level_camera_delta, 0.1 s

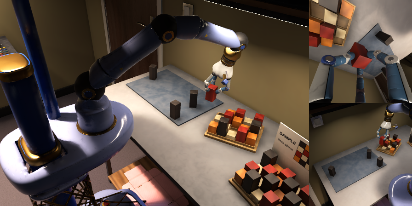R 253 626 1020, -26 95 19, -76 -32 56, 37, tips 0 -24 145, 24 13 146, -24 12 146. Base. Camera 817, -1 57 82, 100 2 0

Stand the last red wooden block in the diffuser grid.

R516499457500490501485t500503499i484496494m516498494 B500500500
